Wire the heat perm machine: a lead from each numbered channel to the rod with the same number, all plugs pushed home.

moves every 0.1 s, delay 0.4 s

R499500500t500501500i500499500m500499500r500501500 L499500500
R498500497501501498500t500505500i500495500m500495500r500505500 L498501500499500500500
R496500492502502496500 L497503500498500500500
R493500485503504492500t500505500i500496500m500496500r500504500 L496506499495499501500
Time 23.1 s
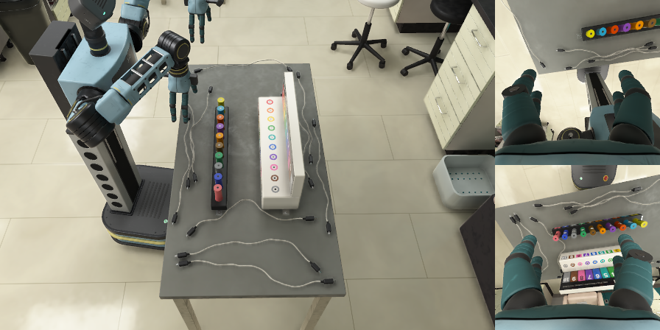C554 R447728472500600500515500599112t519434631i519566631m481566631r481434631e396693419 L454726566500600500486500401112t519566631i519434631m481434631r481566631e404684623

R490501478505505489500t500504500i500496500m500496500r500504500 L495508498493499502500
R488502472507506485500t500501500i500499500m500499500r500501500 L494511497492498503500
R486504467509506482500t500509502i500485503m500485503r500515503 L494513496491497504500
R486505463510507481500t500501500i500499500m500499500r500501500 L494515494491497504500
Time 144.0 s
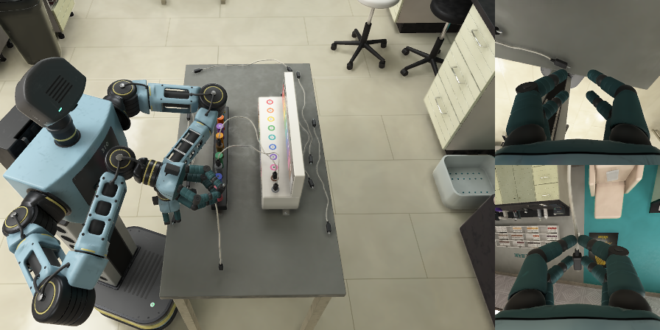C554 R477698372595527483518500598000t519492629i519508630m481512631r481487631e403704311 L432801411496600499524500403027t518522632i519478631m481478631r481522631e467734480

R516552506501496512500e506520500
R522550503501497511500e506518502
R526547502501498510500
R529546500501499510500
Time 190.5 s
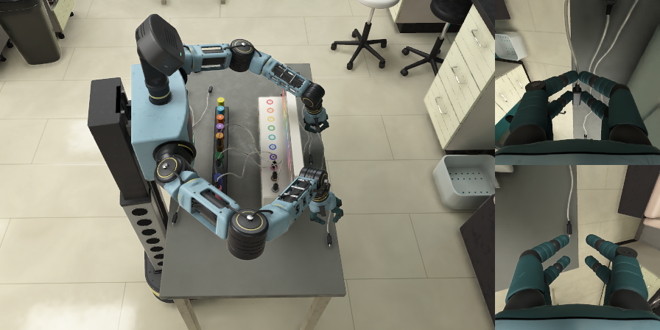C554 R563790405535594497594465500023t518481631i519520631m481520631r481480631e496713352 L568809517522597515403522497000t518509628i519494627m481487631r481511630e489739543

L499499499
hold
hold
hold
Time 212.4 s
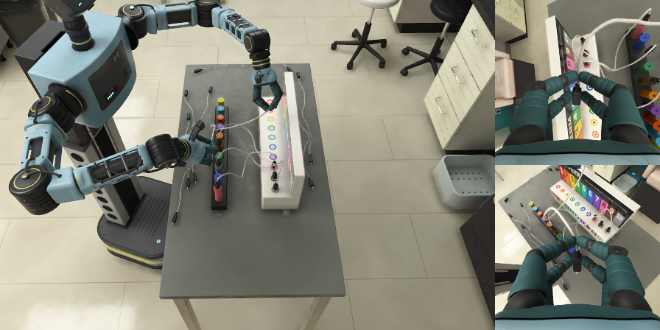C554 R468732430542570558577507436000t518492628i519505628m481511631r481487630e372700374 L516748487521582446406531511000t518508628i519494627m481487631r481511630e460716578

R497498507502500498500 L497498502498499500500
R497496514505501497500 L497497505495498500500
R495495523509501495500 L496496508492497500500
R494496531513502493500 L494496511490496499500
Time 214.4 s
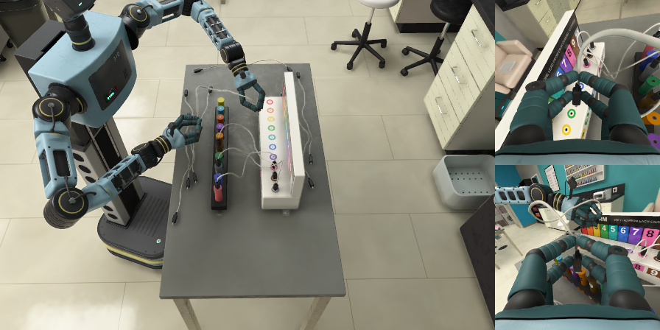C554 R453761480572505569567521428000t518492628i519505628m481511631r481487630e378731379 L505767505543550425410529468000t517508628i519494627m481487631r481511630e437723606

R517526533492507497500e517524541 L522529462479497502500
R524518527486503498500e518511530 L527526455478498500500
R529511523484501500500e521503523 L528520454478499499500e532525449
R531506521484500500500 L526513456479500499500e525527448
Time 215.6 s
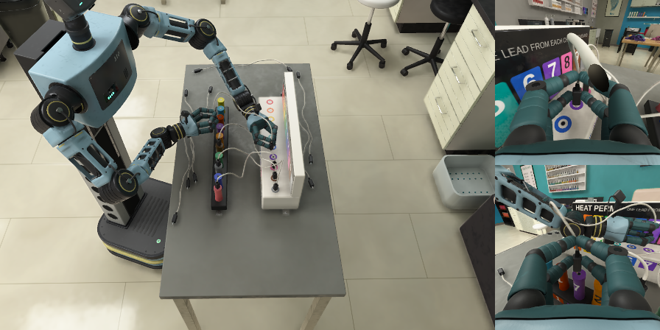C554 R465785511586501551551501414000t518492628i519505628m481511631r481487630e397759414 L519790482548507412412497452000t517508628i519494627m481487631r481511630e451743578

hold
R498500499
Lm500540472
hold
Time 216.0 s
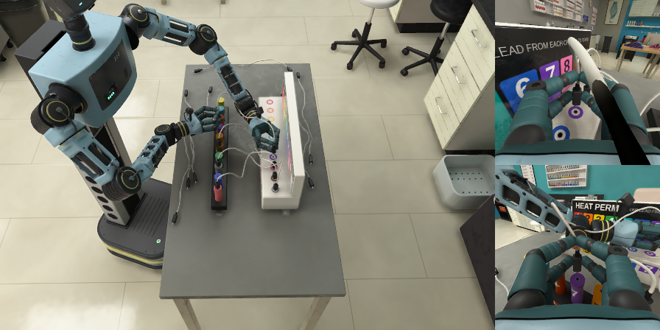C554 R468785513586503551551498414000t518492628i519505628m481511631r481487630e398759416 L521790479548504412413495452000t517508628i519494627m481487631r481511630e452744574

hold
hold
hold
L499499499
R499500499 L498499498
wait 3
R498501498 L499501499501500500500
R498504497499499500500 L499504498502500501500
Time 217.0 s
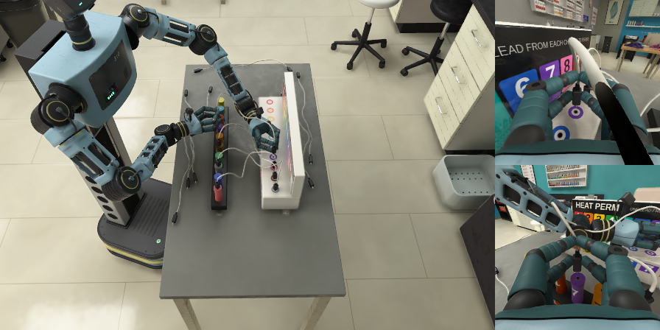C554 R467786513586503551551498414000t518492628i519505628m481511631r481487630e398759416 L521791479548504412413495452000t517508628i519494627m481487631r481511630e452744573

R498506497 L499506498503500501500
R499507498 L499508498
R499508499 L499508499
R499508499 L499509499
R499509499 L499510499
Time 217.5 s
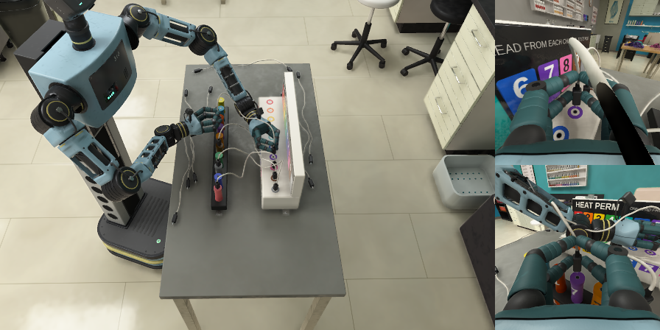C554 R467786512586503551551498414000t518492628i519505628m481511631r481487630e398759415 L520791478548504413413495452000t517508628i519494627m481487631r481511630e452745573

R499510499 L499511499
R500511500 L499511499501500501500
R501510500499500501500 L499513498
R500508498500500502500t500521488 L500510499t501480488
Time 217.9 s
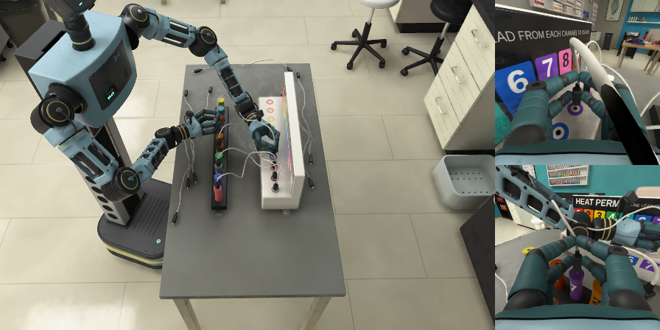C554 R467789512586504552552497414000t518492628i519505628m481511631r481487630e397760416 L521794478548506413413495452000t517508628i519494627m481487631r481511630e452745572

R497506496502500501500 L499506501499500502500
R497506498501500500500 L498506499500500500500
R498505500499500500500 L497506497501500499500
R500505501498500502500 L499506496502500501500
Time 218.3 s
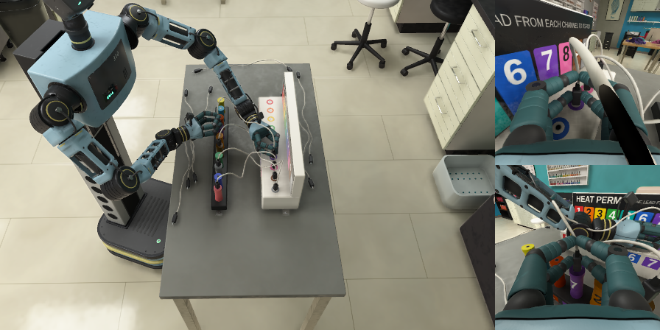C554 R467792512586503552552497414000t518492628i519505628m481512631r481488630e397760417 L521797478548507413413495451000t517508628i519495627m481487631r481511630e452747569

R502505500499500504500 L501505495502500503500
R501505499 L500506497
R499505498501500501500r500538473 L499506498500501501500m500540471
Re501499500
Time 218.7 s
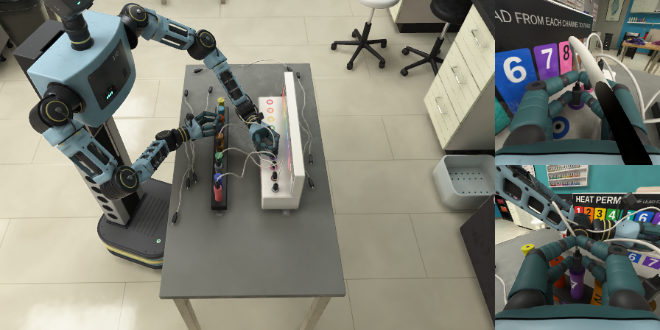C554 R467792512586502551551498414000t518492628i519505628m481512631r481488630e397761417 L521797478548506413413495451000t517508628i519495627m481487631r481511630e451747568

R498505498
hold
hold
hold
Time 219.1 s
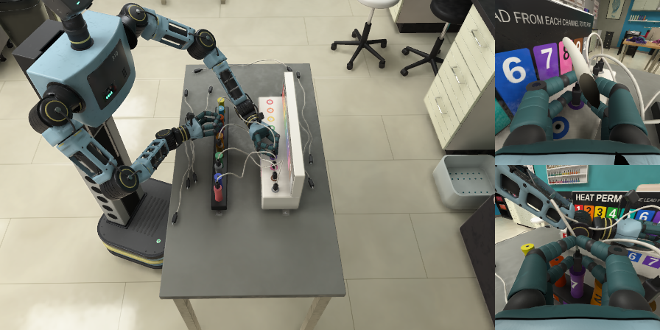C554 R467792512586504551551498414000t518492628i519505628m481512631r481488630e397761417 L521797478548507413413494451000t518508627i519495627m481487631r481511630e452747569

hold
Le495507500
Le492511501
Le490514500
R499504498t500516491i500476483m500466478r500532479 L498504498t501485492i500522485m500534479r500468479
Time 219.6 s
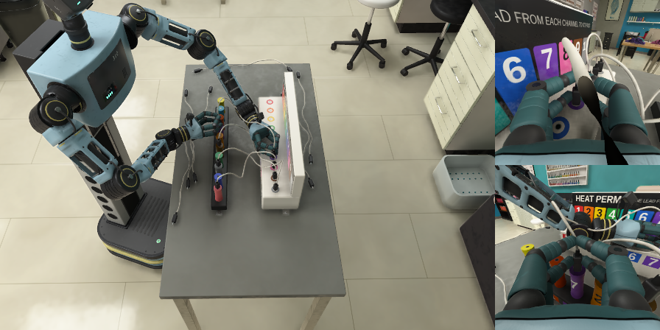C554 R467792512586503551551498414000t518492628i519505628m481512631r481488630e397760417 L521797478548507412413494452000t518508628i519495627m481487631r481511630e452747568

R499502498t500503498i500494496m500485492r500514493 L498502498t501498499i500505497m500516492r500486493
Rt500491502i500511502m500503499r500496500 L498501498t501509503i500489503m500498499r500505500
Rt500488503i500515503m500508500r500493501 Lt501512503i500485504m500494500r500509501
Rt501488504i500517504m500508501r500492501 L499501498t501512504i500484504m500494501r500510501
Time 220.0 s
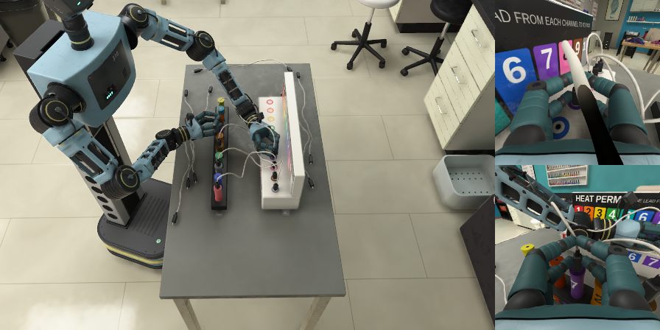C554 R467792512586503551551498414000t518492628i519505628m481512631r481488630e397760417 L521797478548507412412494452000t518508628i519495627m481487631r481511630e450749569

R498499499t500494502i500510503r500494501 Li500491502m500495501
R495498498t500499500i500503501m500502500r500497500 L494496505t500502501i500497501m500498501r500503501
R491497497r500500499 L490494514501500500500t500499499
R488497494r500501500 L485491525503499502500m500501500r500499500
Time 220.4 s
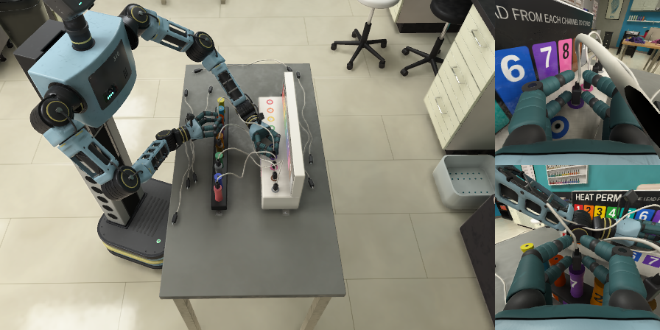C554 R468793512586504551551499414015t518483630i519514630m481516630r481483631e397760417 L521798478548508412412494452015t519517630i519486630m481483631r481516631e449750570

R484496491499500500500 L481487534505499503500
R481493489499500501500 L475483543510497506500
R477490487498500503500 L471479549514495508500
R476487486498500504500 L469478551517493511500
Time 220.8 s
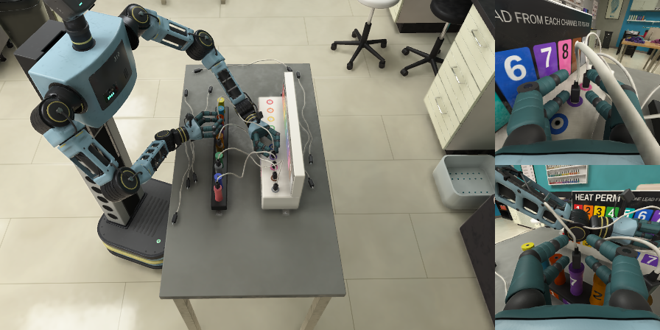C554 R466792511586504551551499414024t518480631i519520631m481520631r481480631e397760416 L519797480548508412413494452024t519520631i519480631m481480632r481521632e448750572

R475486485497500505500 L470478550517492512500
R476486485496500506500e494488477 L475480548517491512500e456492540
R476486485496500507500e495487478 L483484546517489512500
R476487485496500507500e495486479 L491486546516486512500
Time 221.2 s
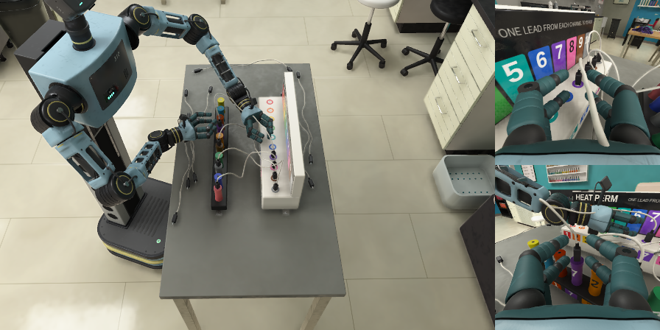C554 R460790508586507551551498414024t518480631i519520631m481519631r481480631e394760411 L512792495551522417416494447023t519520631i519480631m481480631r481520631e443744590

R476487484496499507500 L496489545515484512500
R479482478497495505500 L498490541515486511500
R483475470498489504500 L499491535515490509500
R491466462500483502500 L499490525515496507500
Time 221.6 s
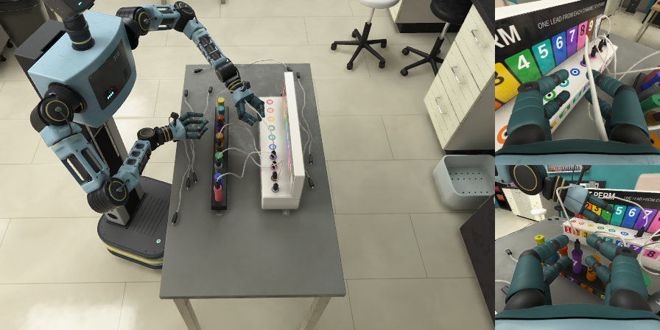C554 R452786503585515551551498414024t518480631i519520631m481519631r481480631e391756404 L505787511555544429423493437023t519520631i519480631m481480631r481520631e429740605

R499460456501479501500 L500488516515501505500
R506455453500478500500 L500484510514505504500
R509452451498478500500 L499479508513507503500
R510450450496479501500 L498474508511509503500
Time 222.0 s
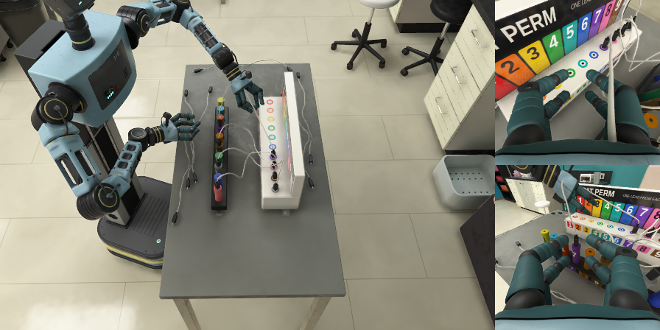C554 R446780495580523556558499418024t518480631i519520631m481519631r481480631e388749394 L505784524557562446433497426023t519520631i519480631m481480631r481520631e425733610

R511451448494481501500 L498473507511510504500
R510453445492484501500 L499471506510511503500
R509457443490487501500 L499469506509511504500
R508462441488490501500 L499468507509512505500
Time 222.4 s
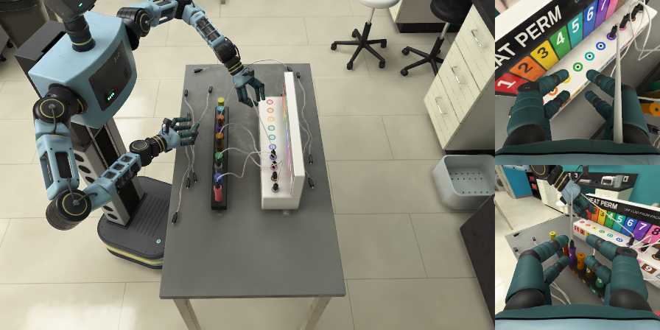C554 R447766480564523573575499434024t518480631i519520631m481519631r481480631e378730378 L505780527553572456431507428023t519520631i519480631m481480631r481520631e427729610

R508468440487492502500 L500469508508513507500
R507476443487494502500 L500473508507514509500
R508485447487496502500 L500487503506512509500
R509492453488497502500 L502494497506510506500
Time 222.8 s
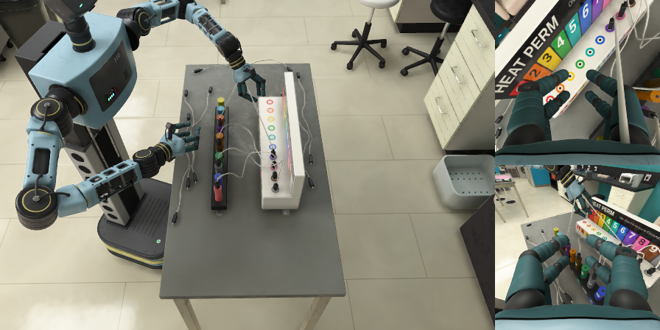C554 R451751461550531581586495449024t518480631i519520631m481520631r481480631e365716373 L505774527549579463424517437023t519520631i519480631m481480631r481520631e430728609

R508496461490498502500 L502497496505507504500
R504498475 L500498497
L498498500502502501500
R499499497498500500500
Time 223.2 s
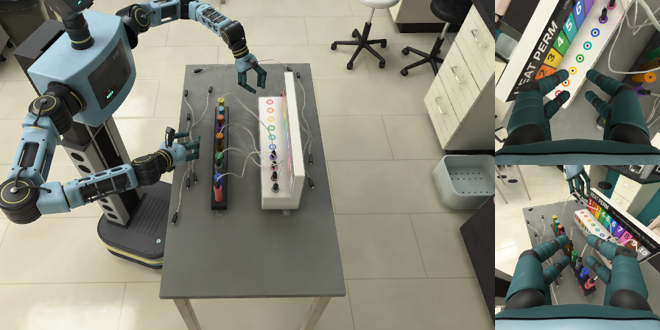C554 R453744444543544579589490456024t518480631i519520631m481520631r481480631e358711372 L505766530538586465416517449023t519520631i519480631m481480631r481520631e434728607

R499499500
hold
hold
hold
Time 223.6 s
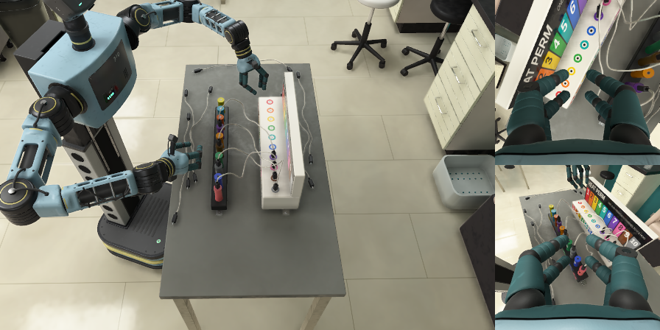C554 R454743435542550576590488458024t518480631i519520631m481520631r481480631e358710372 L506765529534588467413516454023t519520631i519480631m481480631r481520631e437730604

hold
B502500502
B508501510
L500500500 B517502521
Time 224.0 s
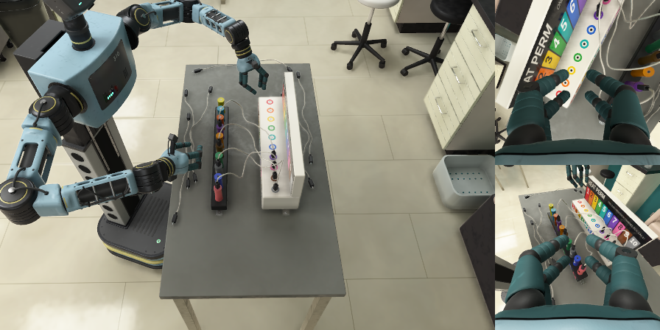C554 R455743435542550576590488458024t518480631i519520631m481520631r481480631e358710372 L506765529534588467412516454023t519520631i519480631m481480631r481520631e437730604

B527504533
B536505544
B543506553
B548507559
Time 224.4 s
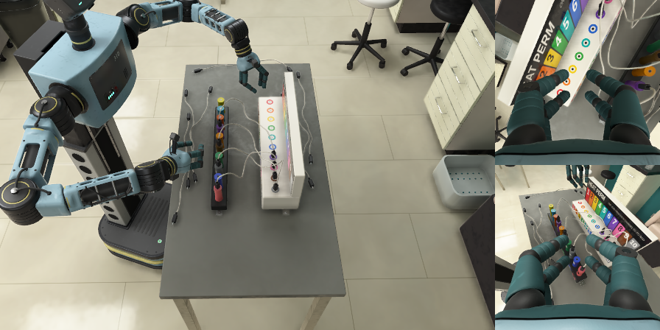C554 R457743437540550577591488460024t518480631i519520631m481520631r481480631e361710372 L506765531535588467414517453023t519520631i519480631m481480631r481520631e437730604

B552508563
B553509565
B553509566
B551509563
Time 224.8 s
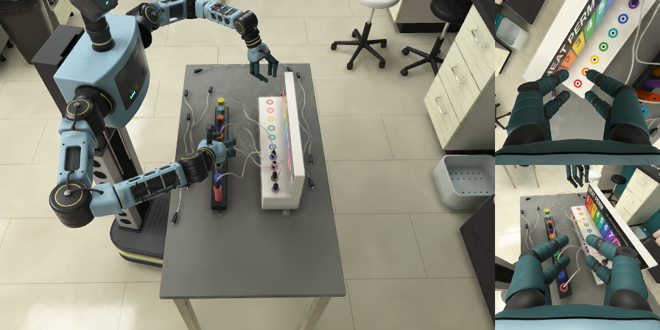C554 R482744448529550581596488473024t518480631i519520631m481520631r481480631e391710370 L518765548539588473421516441023t519520631i519480631m481480631r481520631e438731610

B548507558
B542506551
B534505543
B526504533
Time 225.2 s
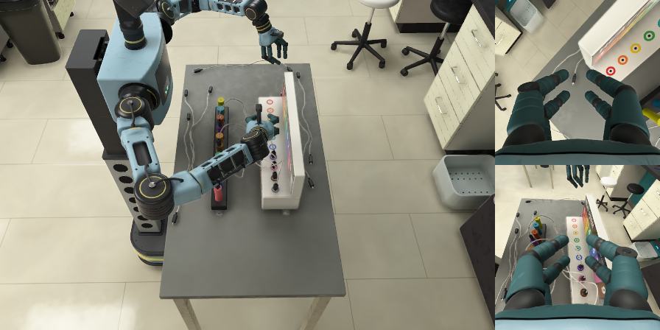C554 R514744469513550586599488492024t518480631i519520631m481520631r481480631e439710376 L529765575543588481434516427023t519520631i519480631m481480631r481520631e439730620

B517502521
B508501509
hold
hold
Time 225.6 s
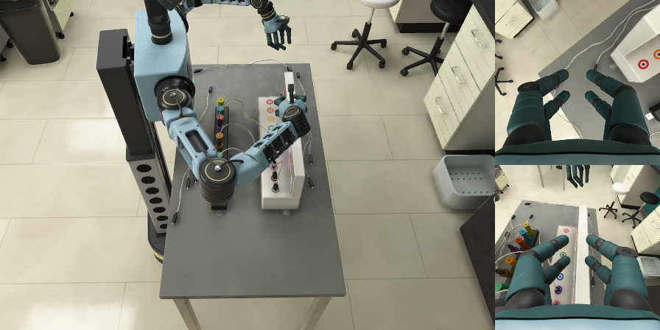C554 R534744490500550586599488507024t518480631i519520631m481520631r481480631e476710386 L534766596545588487445516418023t519520631i519480631m481480631r481520631e437730628

hold
hold
hold
hold
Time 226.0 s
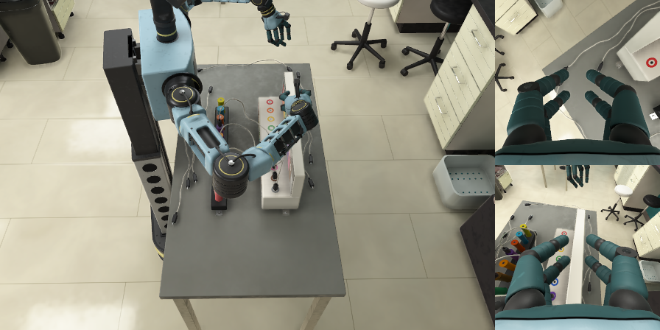C554 R537743493498550586599488509024t518480631i519520631m481520631r481480631e485710390 L534765600546588488447516417023t519520631i519480631m481480631r481520631e437730630

hold
hold
R504500493497500499500t500489500i500511500m500511500r500489500 L499501499501501501500t500502501i500498500m500498500r500502500
R511502487494499498500t500477500i500523500m500523500r500477500 L501503498502503503500
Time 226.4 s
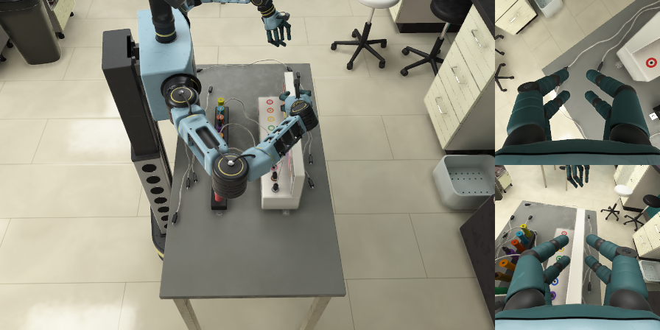C554 R537744493498550586599488509024t518480631i519520631m481520631r481480631e485710390 L534766600546588488447516417023t519520631i519480631m481480631r481520631e437730630

R519504480490499497500t500469500i500531500m500531500r500469500 L504506497503505505500t500502500
R524507474487499497500t500477500 L505509495503506506500
R529511469483499496500 L506514494504507508500
R532515465480499496500i500506499 L507519492505508509500
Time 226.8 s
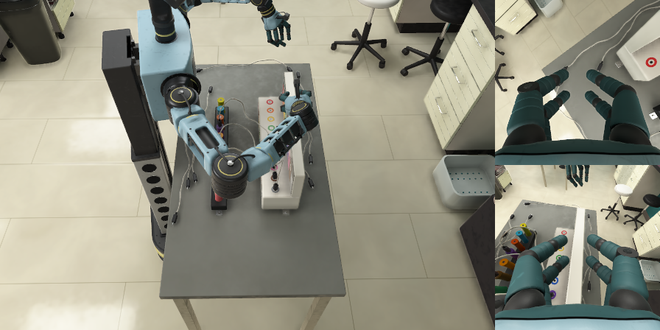C554 R537744492498552586599488509033t518475631i519524632m481524631r481476631e485710390 L534766600545588488447516417025t519520631i519480631m481480631r481520631e437730630

R533521465478499496500 L508523490506509509500
R533526467477500497500 L508526489506509509500
R531532469476501497500 L508528489506508510500
R529538472476501497500e521495518 L507530489506508510500
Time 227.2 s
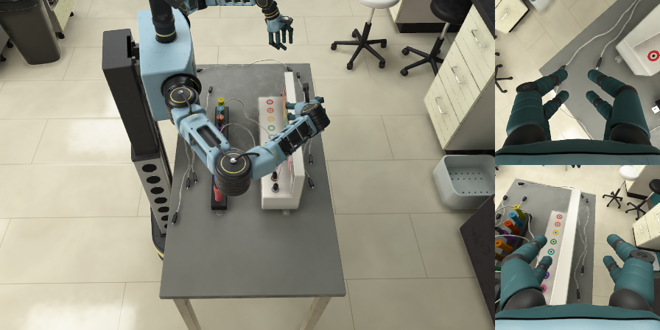C554 R546747484499564577598486513086t518449631i519551632m481550631r481449632e487709392 L536769599538592489440515422027t519522631i519478631m481479632r481522631e442733628

R525544474475500498500 L507531489505508510500
R523549477475500498500 L506533489505508510500
R519554479475499498500 L505534490505507509500
R515559482476499498500 L504534489505507509500
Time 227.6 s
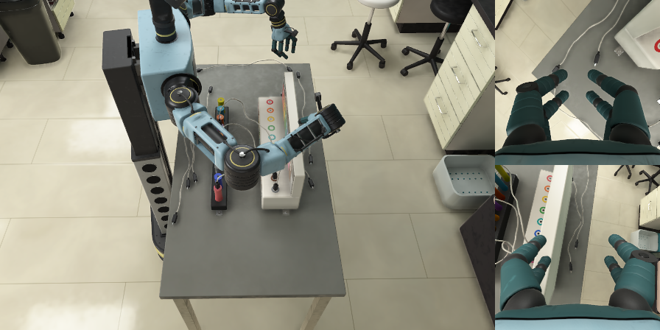C554 R557756472501581559598487517088t518448631i519552631m481552631r481448631e492708395 L539778595526596492431513429027t519522631i519478631m481479632r481522631e451738623

R511562485477498498500 L502534490506507509500
R507564487477498499500e524512531 L501533490505507509500
R504564489478497500500e522513533 L499532491505506509500
R501562492480497500500e520515534 L497531491504506508500
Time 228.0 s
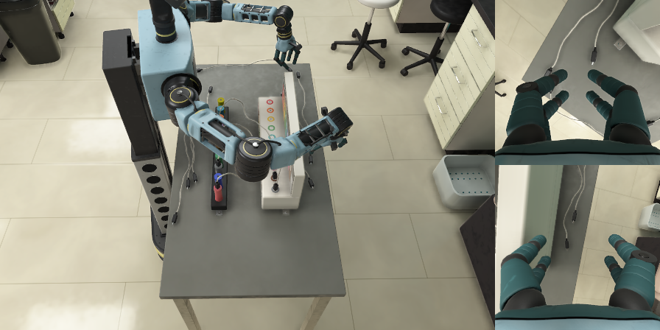C554 R565773464502594535597491521088t518448631i519552631m481552631r481448631e500708402 L541790592514599496424508436027t519522631i519478631m481479632r481522631e459741618

R499557496484497499500 L494530492504505506500
R496550500488498499500 L492529492503504504500
R495540503492499499500 L491526492
R496530504 L491521493501501502500
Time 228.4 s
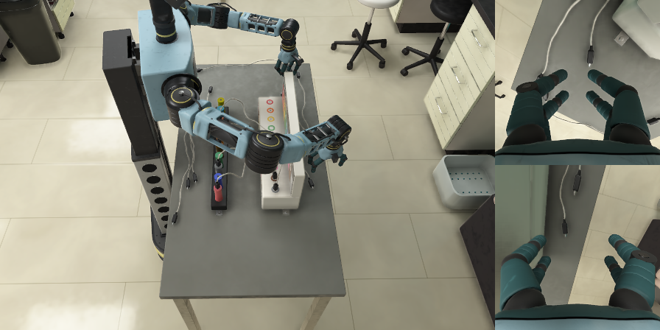C554 R568794459501599510597496525088t518448631i519552631m481552631r481448631e507712411 L541801589503600501418503442027t519522631i519478631m481479632r481522631e465744611

R497518503 L493514495
L496507498500500500500
hold
hold
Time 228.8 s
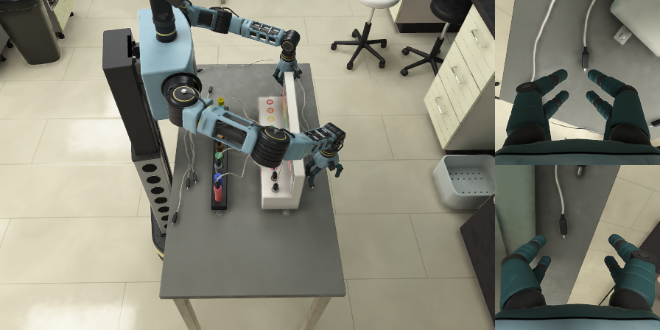C554 R567810459501600497596500527088t518448631i519552631m481552631r481448631e511717420 L539810586498600504416501446027t519522631i519478631m481479632r481522631e467746607

hold
hold
hold
R499499501
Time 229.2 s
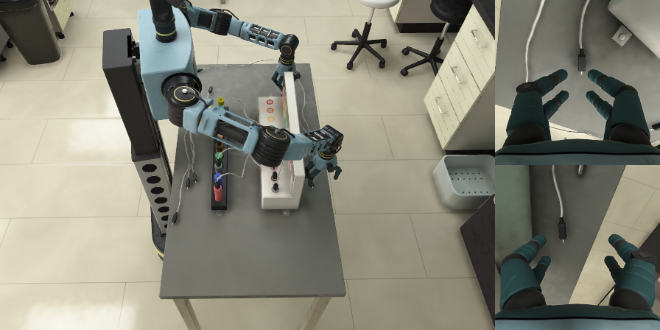C554 R567813459501600496596500527088t518448631i519552631m481552631r481448631e512720422 L538813585498600504416500446027t519522631i519478631m481479632r481522631e466748606

L499500501
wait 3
R497503504 L500503496
R496508507500499500500 L501508491
R495513512 L503515484
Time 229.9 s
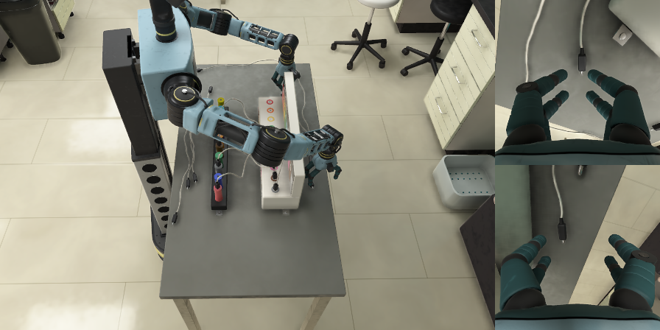C554 R567813460501600496596500527088t518448631i519552631m481552631r481448631e512720422 L538813586498600504416500446027t519522631i519478631m481479632r481522631e466748607

R494517515500498500500 L505520480
R494519517 L507522480
R494520516 L507522482
R495518513 L506519486
R496515508 L504516491
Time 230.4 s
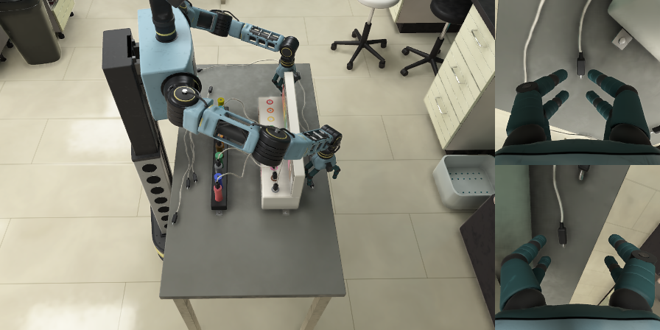C554 R566815462501600496596500528088t518448631i519552631m481552631r481448631e512721424 L538816583498600504416500446027t519522631i519478631m481479632r481522631e467749605

R497509505
hold
hold
R499500500
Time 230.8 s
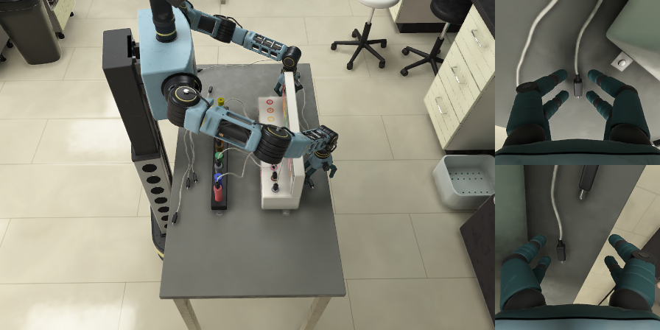C554 R565822467501600496596500529088t518448631i519552631m481552631r481448631e513725428 L541823577498600504416500446027t519522631i519478631m481479632r481522631e471751598

L499501499i500499500
hold
Rt500511500i500488500m500487500r500511500
R499500500 Lt499501501
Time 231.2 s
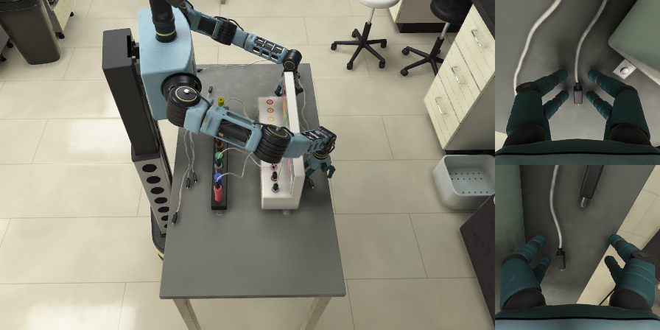C554 R564824468501600496596500529088t518448631i519552631m481552631r481448631e513727430 L542825576498600504416501446027t519522631i519479631m481479632r481522631e472752596

Rt500511500i500488500m500488500r500511500
Rt500511500i500488500m500488500r500511500
Rt500511500i500488500m500488500r500511500
Rt500512500i500488500m500488500r500511500
Rt500512500i500488500m500488500r500512500
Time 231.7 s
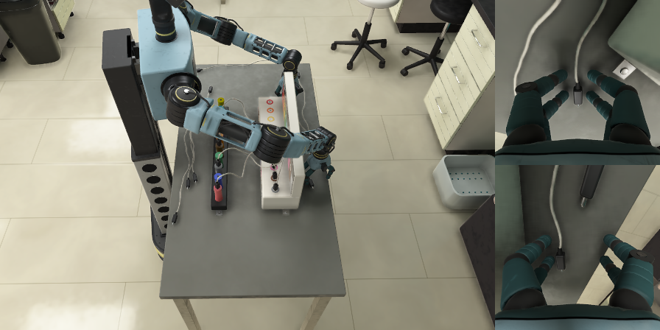C554 R564825468501600496596500529070t518457631i519543631m481542631r481456632e513727430 L542825576498600504416500446027t518521631i519478631m481479632r481522631e472752596

Rt500505500i500495500m500495500r500512500 Lt501502501
Rt500506500i500495500m500495500r500506500
Rt500502500i500498500m500499500
Rt500508498i500489497m500490497r500509497
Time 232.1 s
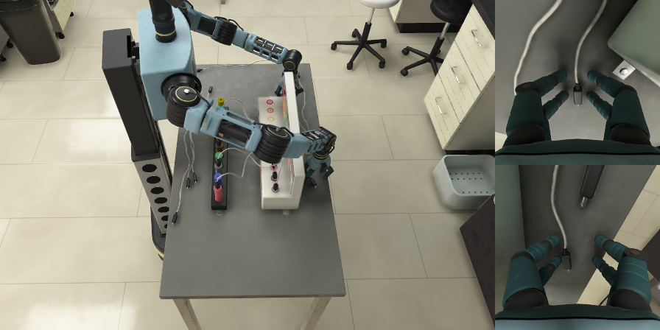C554 R564825468501600496596500529044t518470631i519530631m481530631r481468632e513727430 L542825576498600503416500446027t518521631i519478631m481479632r481522631e472752596

Rt500502500i500497500m500498500r500503500 Lt500503500
Rt500506498i500491498m500491498r500510497
Rt500498501i500502501m500502501r500498501
hold
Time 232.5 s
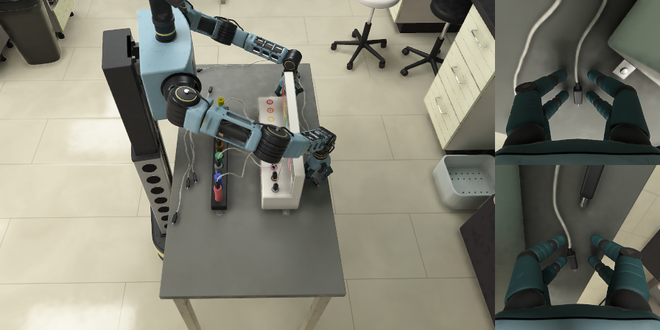C554 R564825468501600496596500529032t518477631i519525631m481524631r481476632e513727430 L542825576498600503416500446027t519521631i519478631m481479632r481522631e472752596

Rt500497501r500496501 L498501500
hold
hold
R499499500
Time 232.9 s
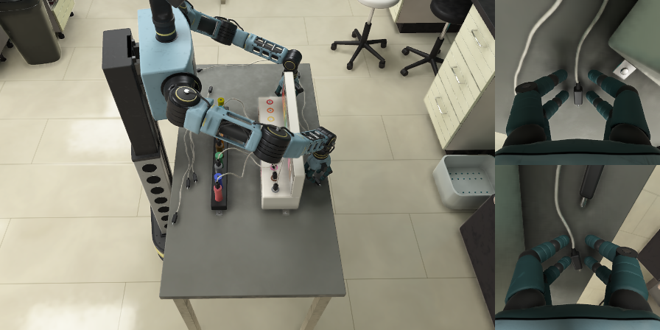C554 R564825468501600496596500529023t518480631i519519630m481519630r481481630e513727430 L542825576498600504416500446028t519522631i519478631m481479632r481522631e472752596

Lt500502501
hold
hold
R499499500
Lt500502501
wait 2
R499501500t500505500i500495500m500496500r500505500 Lt500495500i500505500m500506500r500494500
R499504500 L498502500
Rt500505500i500495500m500496500r500505500 Lt500495500i500505500m500506500
Rt500505500i500495500m500496500r500505500 Lt500495500i500505500m500506500r500494500
Rt500505500i500495500m500496500r500505500 Lt500495500i500505500m500506500r500494500
Rt500505500i500495500m500496500r500505500 Lt500495500i500505500r500494500
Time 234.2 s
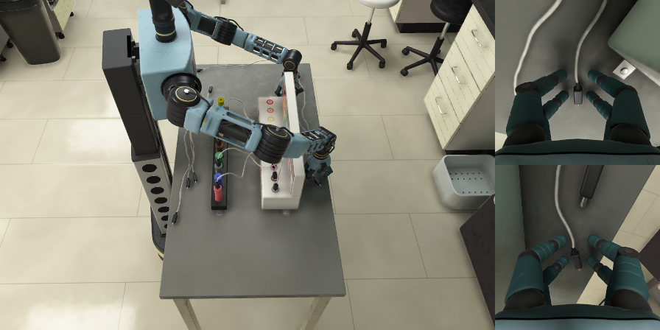C554 R564825468501600496596500529026t518479631i519521631m481521631r481479631e513727430 L542825576498600503416500446027t519522631i519478631m481479632r481521631e472752596

Rt500505500i500495500m500496500r500505500 Lt500495500i500505500m500501499r500500499
Rt500505499i500493498m500494498r500507498 Li500502500m500503499r500497499
Rt500516493i500477489m500476489r500524488 Lt500490495i500515493m500519491r500481491
R500501500t500524486i500466477m500463477r500537476 L500500501t500481490i500528483m500533481r500467482
